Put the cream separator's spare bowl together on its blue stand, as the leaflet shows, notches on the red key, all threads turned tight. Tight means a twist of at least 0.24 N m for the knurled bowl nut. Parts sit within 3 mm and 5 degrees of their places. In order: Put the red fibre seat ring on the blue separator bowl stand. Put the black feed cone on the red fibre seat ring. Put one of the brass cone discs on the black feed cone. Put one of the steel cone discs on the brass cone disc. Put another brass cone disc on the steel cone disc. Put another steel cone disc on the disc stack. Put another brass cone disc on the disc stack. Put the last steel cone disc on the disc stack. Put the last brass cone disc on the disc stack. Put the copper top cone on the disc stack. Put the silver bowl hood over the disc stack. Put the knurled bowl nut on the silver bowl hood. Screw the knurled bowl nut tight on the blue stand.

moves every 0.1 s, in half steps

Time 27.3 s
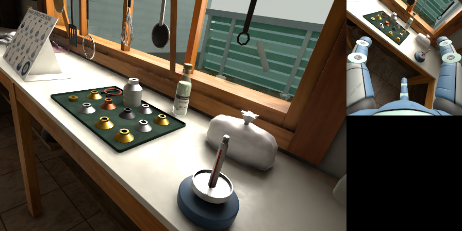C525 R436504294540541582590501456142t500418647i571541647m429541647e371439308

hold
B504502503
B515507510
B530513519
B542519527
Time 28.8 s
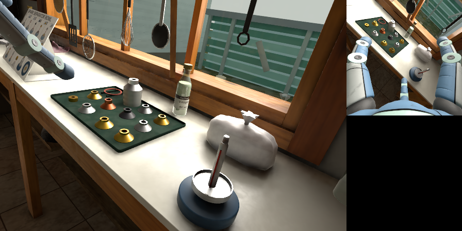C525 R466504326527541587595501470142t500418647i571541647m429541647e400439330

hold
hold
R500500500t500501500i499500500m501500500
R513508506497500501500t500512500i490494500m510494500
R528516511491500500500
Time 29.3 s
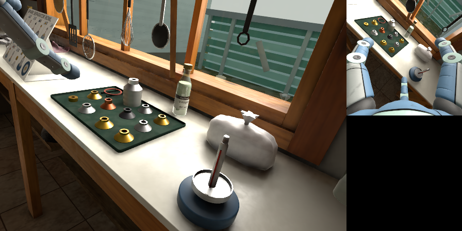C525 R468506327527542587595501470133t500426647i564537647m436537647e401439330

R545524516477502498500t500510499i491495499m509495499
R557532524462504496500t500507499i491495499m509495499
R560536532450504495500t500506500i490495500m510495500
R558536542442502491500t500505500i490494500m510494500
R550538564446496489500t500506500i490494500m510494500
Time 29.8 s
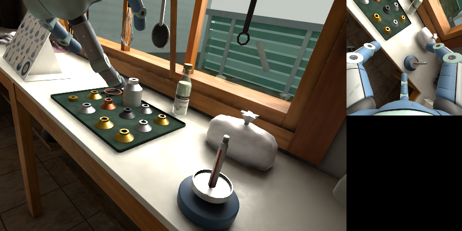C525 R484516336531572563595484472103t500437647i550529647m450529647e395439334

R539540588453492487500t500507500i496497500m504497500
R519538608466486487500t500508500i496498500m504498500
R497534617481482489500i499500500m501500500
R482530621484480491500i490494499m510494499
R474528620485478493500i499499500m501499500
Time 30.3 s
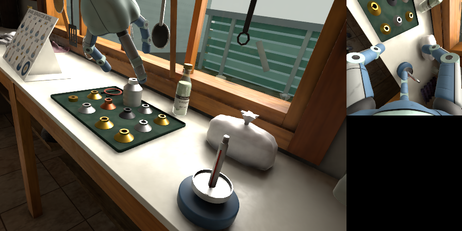C525 R485525366530583548595469493084t500446646i541524646m459524646e388438332

R467526621485476495500i498499500m502499500
R462526621484478497500t500503500i504502500m496502500
R460526620482476496500
R459526620484476497500i502501500m498501500
R459524620483476499500
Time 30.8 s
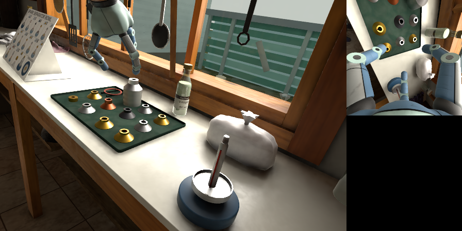C525 R475533398524589539593467518086t500448646i544525646m456525646e394438330

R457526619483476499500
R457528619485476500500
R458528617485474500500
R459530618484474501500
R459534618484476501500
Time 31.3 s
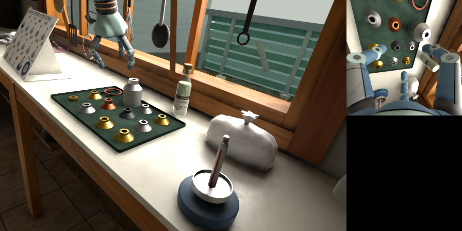C525 R463540430516595528585472544086t500449646i544526646m456526646e409442346

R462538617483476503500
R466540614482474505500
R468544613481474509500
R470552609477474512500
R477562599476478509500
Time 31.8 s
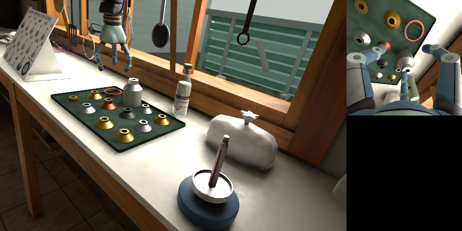C525 R454553460504599510573490567086t500449646i544526646m456526646e419458377

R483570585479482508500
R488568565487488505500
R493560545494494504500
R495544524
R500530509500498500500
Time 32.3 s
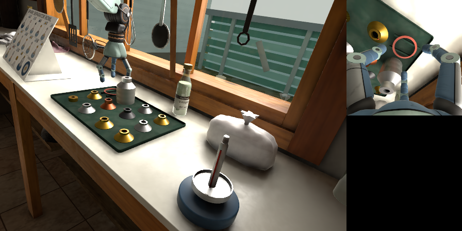C525 R451568474500600500568500573086t500449646i544526646m456526646e422478397

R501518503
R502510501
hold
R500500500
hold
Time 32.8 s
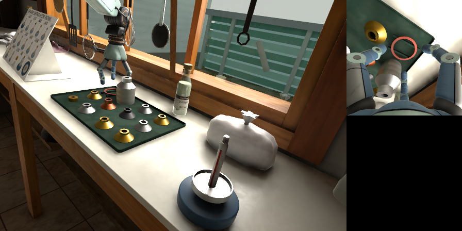C525 R451570474500600500567500574086t500449646i544526646m456526646e422479398

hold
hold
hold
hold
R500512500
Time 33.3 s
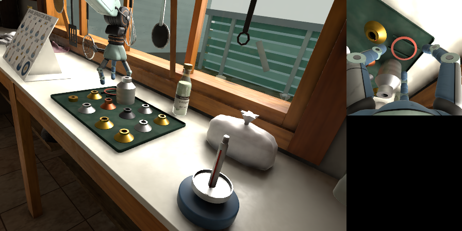C525 R451571474500600500567500574086t500449646i544526646m456526646e422479398

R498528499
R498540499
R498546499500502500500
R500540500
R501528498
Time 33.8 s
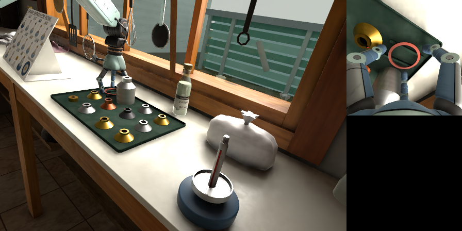C525 R451581474500600500568500573086t500449646i544526646m456526646e423483400

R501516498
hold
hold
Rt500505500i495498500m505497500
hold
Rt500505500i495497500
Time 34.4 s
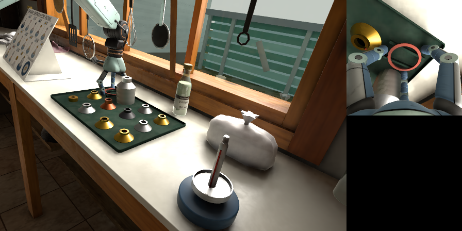C525 R451582474500600500568500573078t500453646i541524646m459523646e424484400

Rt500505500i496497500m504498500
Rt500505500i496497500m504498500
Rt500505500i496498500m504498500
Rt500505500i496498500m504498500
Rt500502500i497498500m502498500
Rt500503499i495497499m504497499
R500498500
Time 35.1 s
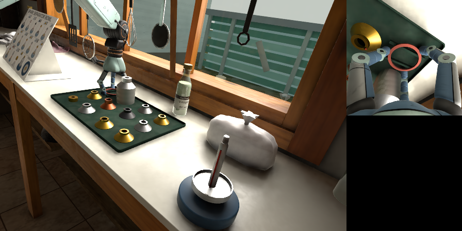C525 R451582474500600500568500573070t500458647i538522646m463521646e424484400

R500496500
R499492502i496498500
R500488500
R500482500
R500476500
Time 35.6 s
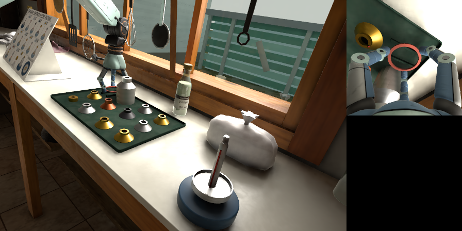C525 R451579474500600500568500573070t500458646i537522647m463521646e423482400

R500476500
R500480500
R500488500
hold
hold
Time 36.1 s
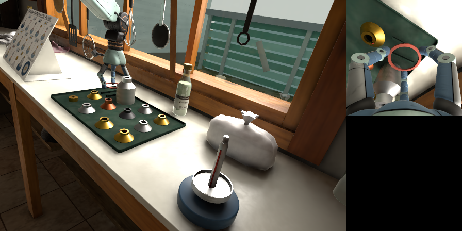C525 R451575474500600500568500573070t500458646i537522647m463521646e423481399

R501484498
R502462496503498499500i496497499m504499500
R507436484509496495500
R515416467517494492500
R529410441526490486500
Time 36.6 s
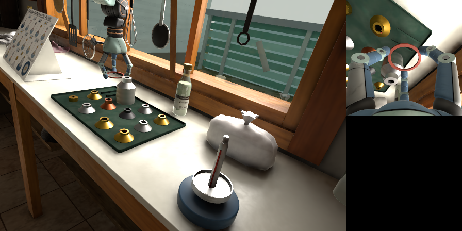C525 R454560469505599510565489575070t500458646i538522646m463522647e421470390

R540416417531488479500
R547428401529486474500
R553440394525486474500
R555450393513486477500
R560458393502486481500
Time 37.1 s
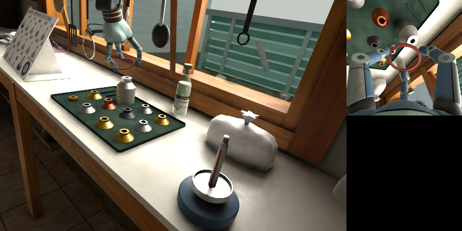C525 R468542442523591533549460578070t500458646i538522646m463522647e414447358

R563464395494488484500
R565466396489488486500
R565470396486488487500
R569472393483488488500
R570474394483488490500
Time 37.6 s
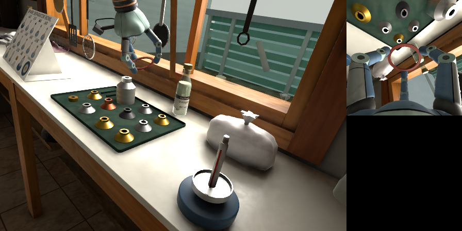C525 R487534412531591527533462586070t500458646i538522646m463522647e410442343

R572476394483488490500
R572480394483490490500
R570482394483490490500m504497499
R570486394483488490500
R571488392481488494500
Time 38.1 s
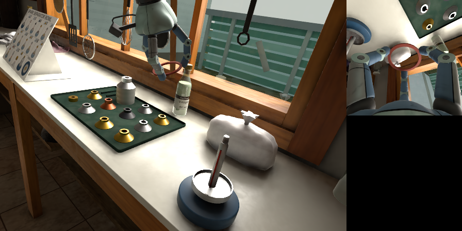C525 R506528383537591518519473594069t500458646i538522646m463521646e409441338

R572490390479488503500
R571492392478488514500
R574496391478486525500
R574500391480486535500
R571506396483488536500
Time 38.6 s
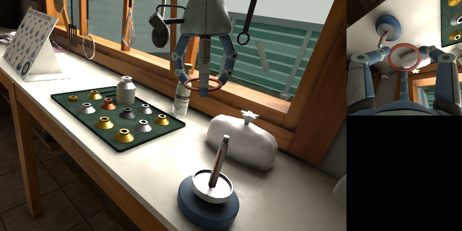C525 R525527352516599504509494599070t500458646i538522646m463521646e428448337

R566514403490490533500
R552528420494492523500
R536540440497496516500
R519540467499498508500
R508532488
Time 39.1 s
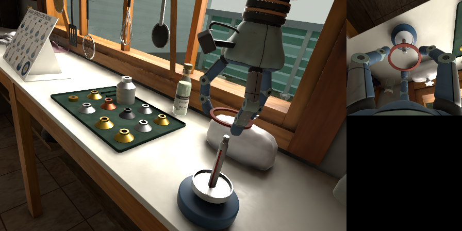C525 R535535336499600501504499600070t500458646i538522646m463521646e450462333

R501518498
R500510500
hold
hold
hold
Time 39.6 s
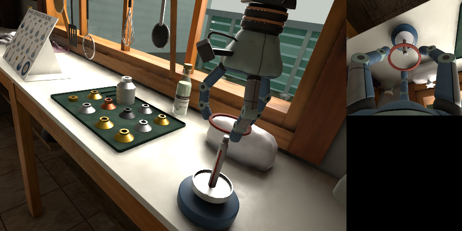C525 R535537336499600501504499600070t500458646i538522646m463521646e450463333

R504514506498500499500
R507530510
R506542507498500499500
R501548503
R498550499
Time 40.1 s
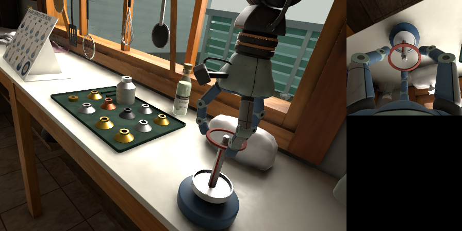C525 R536547337500600500504500600070t500458646i538522646m463521646e452465334

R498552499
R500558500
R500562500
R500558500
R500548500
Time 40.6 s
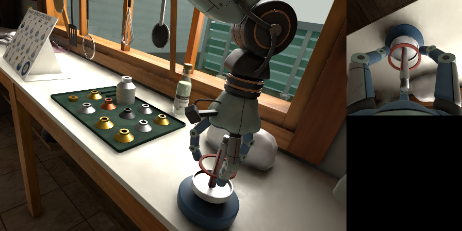C525 R537562337500600500504500600070t500458646i538522646m463521646e456468334

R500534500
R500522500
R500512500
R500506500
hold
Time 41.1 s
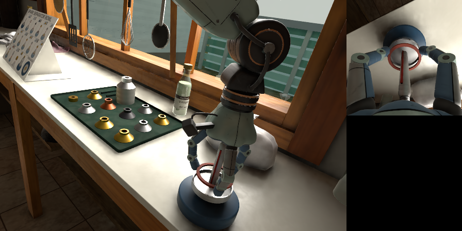C525 R537567337500600500504500600070t500458646i538522646m463521646e457470334

hold
R500500500
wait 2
Rt500501500i498499500m502499500
Rt500500501i500500501m501500500
Rt500498500i502501500m498501500
Rt500496500i503502500m496502500
Ri503502499
Rt500497500i502501500
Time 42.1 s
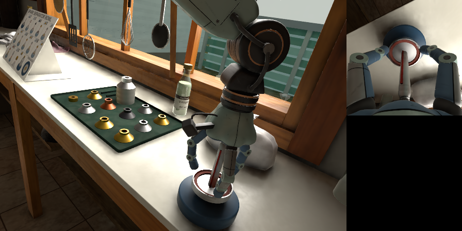C525 R537567337500600500504500600077t500454647i541523647m460523646e457470334

hold
Rm499501500
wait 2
R500484500t500499500i501501500m499501500
R500466500t500506500i495497500m505497500
R500440500t500512500i490494500m510494500
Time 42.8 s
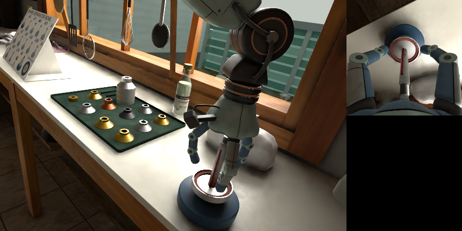C525 R536562337500600500504500600074t500455647i540523647m461523646e456469334

R501418498t500512500i490494500m510494500
R501398498500502500500t500512500i489494500m510494500
R499394502m507496500
R492410514501502498500t500504499i495497499m505497499
R480436528501504492500t500504500i496498500m503498500
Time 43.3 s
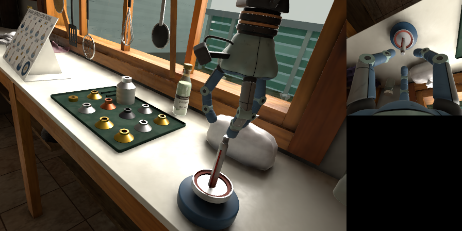C525 R535536339502600500506500600046t500470646i527515646m473516646e450462334

R463470551503506484500t500502500i498499500
R446498574504508476500t500503499i496498499m503498499
R434512591510508469500t500501500i498499500m501499500
R429516597513508466500t500503499i496498499m504498499
R427518597517508468500t500500501i499499500m501500500
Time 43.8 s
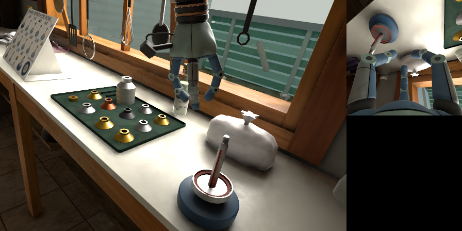C525 R520537361529596507512489599037t500474646i523513646m476514646e427447338

R427522597518508475500t500502499i497498499m503498499
R429524597519508487500t500499501i501501501m500500501
R433526599517506497500
R435528598513506506500i502501501m499501501
R436532596510506511500
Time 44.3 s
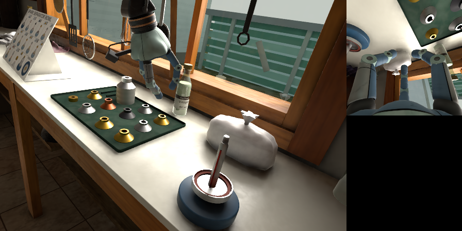C525 R501544388536592518519474595038t500473647i523514647m477514647e414443340

R435538598506506520500
R439540595498506528500
R439544595491508533500
R441548596486508535500
R444554589483508532500
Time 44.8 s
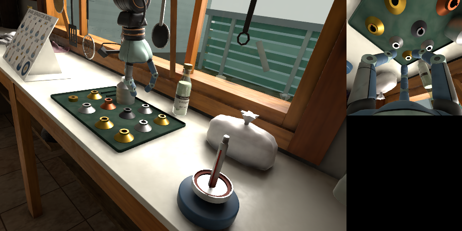C525 R483556414512599509531487594038t500473647i524514647m477514647e422449354

R452558577482506525500
R466558555488504517500
R477556536493502510500
R487544518498502505500
R495530506
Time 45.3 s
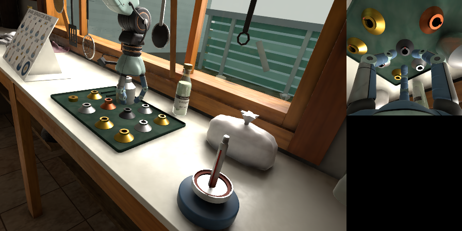C525 R476570425500600500535500594038t500473647i524514647m477514647e430459369

R498518499
R500508500
R500504500
hold
hold
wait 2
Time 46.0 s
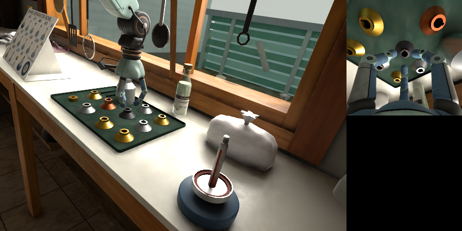C525 R475572425500600501535499594038t500473647i524514647m477514647e431460370

R502514501499500502500
R504528502
R504532502
R502526501
R500516500
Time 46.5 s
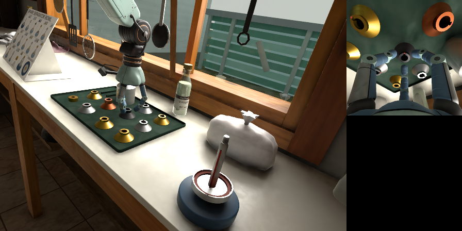C525 R476578426499600500535500594038t500473647i524514647m477514647e433463373

hold
hold
Rt500506500i495497500m504497500
hold
Rt500506500i495497500m504497500
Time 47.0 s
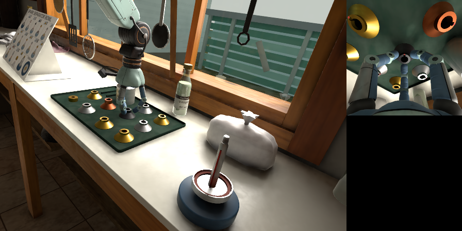C525 R476579426499600500535500594029t500478647i520511647m480512647e433463373

Rt500506500i495497500m504498500
Rt500506500i495497500m504498500
Rt500506500i495497500m504498500
Rt500502499i497498499m502499499
Rt500505497i493496496m506496497
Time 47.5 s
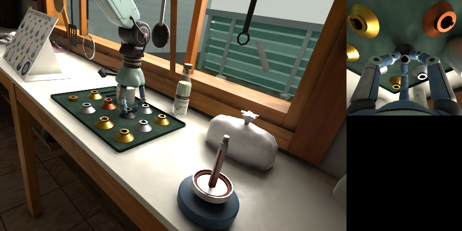C525 R476579426499600500535500594023t500482648i517510648m482510647e433463373

Rt500506496i492494495m508495496
R500498500
R500496500
R500492500m507497497
R500488500t500506498
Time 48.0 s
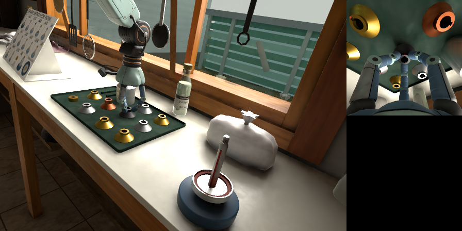C525 R476577426499600500535500594022t500482646i516510647m483510647e433463372

R500482500
R500476500
R500476500
R499480502
R499488502
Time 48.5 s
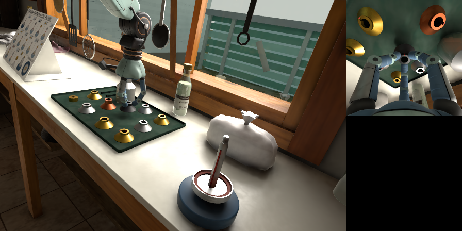C525 R476572426499600500535500594022t500482647i516509647m483510646e431461371

hold
hold
hold
R501482498
R506464492501498498500
R517446473508494493500
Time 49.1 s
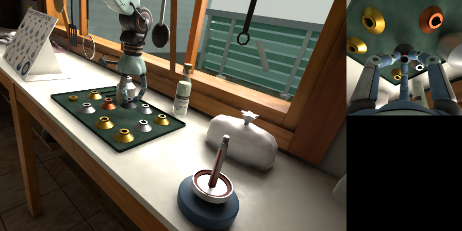C525 R476568425500600500535500594022t500482647i516509647m483510646e430459369

R531434451513488486500
R545430426515482476500
R556436411517478468500
R559442404514476465500
R563444401508476462500
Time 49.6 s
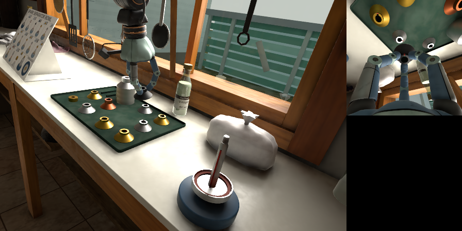C525 R490550405522596517515480597022t500482647i516509647m483510646e419446348

R565446402499476469500
R565450402490478478500m507495497
R569454402485480484500
R570456400481480489500
R571460398476478500500
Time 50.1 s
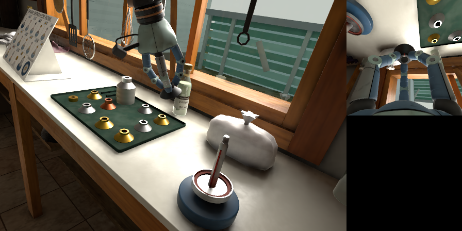C525 R508537378538591516490487599022t500482647i516509647m483509646e413442338

R572464399474478513500
R578470397473478525500
R577474399475476535500
R574482400481476537500
R569492406485480533500
